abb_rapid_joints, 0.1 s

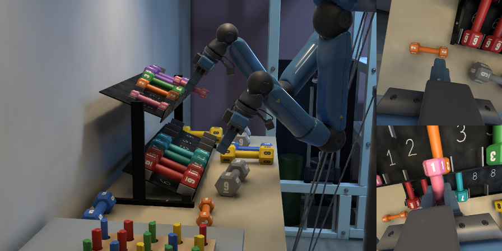R joints -44 37 103 -21 -108 22, 555 136 357, 57 9 -81, 16 -99 1, 21. L joints 42 -9 140 15 -106 -24, 367 402 212, 47 9 -88, 20 -98 0, 0. Torso joints 645. Base. Camera 14 1806 587, 30 -93 -21, -95 -31 0
T_ROB_R: MoveAbsJ [-43.8,36.7,103.1,-20.7,-108.4,22.3], vmax, fine, tool0;
T_ROB_R: g_MoveTo 21.4;
T_ROB_L: MoveAbsJ [42.3,-8.5,140.1,14.9,-105.8,-23.6], vmax, fine, tool0;
T_ROB_L: g_MoveTo 0.0;
Set_torso [645.4];
Set_base [0.0,0.0,0.0];

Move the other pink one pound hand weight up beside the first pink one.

T_ROB_R: MoveAbsJ [-45.0,43.7,91.6,-20.3,-104.9,25.2], vmax, fine, tool0;
T_ROB_R: g_MoveTo 0.0;
T_ROB_L: MoveAbsJ [42.3,-8.7,140.2,14.9,-105.7,-23.6], vmax, fine, tool0;
Set_base [-0.1,0.0,0.0];
